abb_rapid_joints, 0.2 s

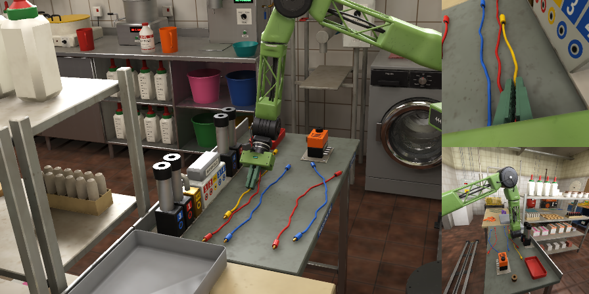R joints 20 61 112 -78 -45 9, 850 -111 5, 45 57 -69, 79 -61 0, 5. Torso joints 768. Base. Camera 1205 1421 845, -16 -91 -39, -98 20 -7
MoveAbsJ [20.1,61.0,112.2,-78.4,-45.0,9.0], vmax, fine, tool0;
g_MoveTo 5.4;
Set_torso [768.3];
Set_base [0.0,0.0,0.0];

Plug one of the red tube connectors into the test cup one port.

g_MoveTo 17.4;
